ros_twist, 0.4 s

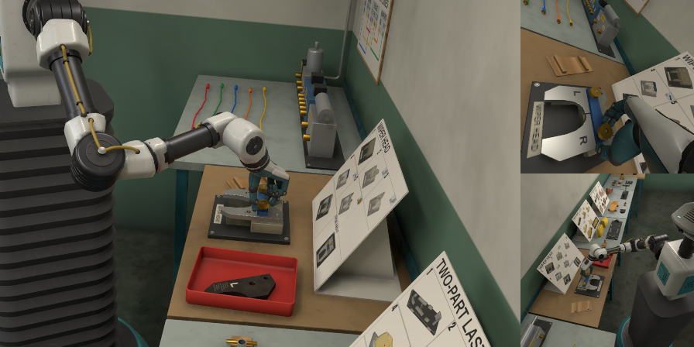R 434 -396 80, -2 -1 -100, 93 38 -2, 37, tips 15 21 124, 24 72 125, 6 73 125, -10 41 65, -21 39 59. Base. Camera -198 -1526 764, 43 80 -42, 89 -44 9

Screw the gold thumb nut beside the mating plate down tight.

twist: {linear: {x: 0.003, y: -0.001, z: -0.003}, angular: {x: 0.00, y: -0.01, z: 1.67}}
gripper: {position: 0.022}
thumb: {thumb_x: 0.000, thumb_y: 0.030, thumb_z: 0.000}
index: {index_x: 0.000, index_y: -0.028, index_z: 0.000}
middle: {middle_x: 0.000, middle_y: -0.028, middle_z: 0.000}
ring: {ring_x: 0.000, ring_y: -0.003, ring_z: 0.002}
little: {little_x: 0.000, little_y: 0.000, little_z: 0.000}
cmd_vel: {linear: {x: 0.000, y: 0.000}, angular: {z: 0.000}}
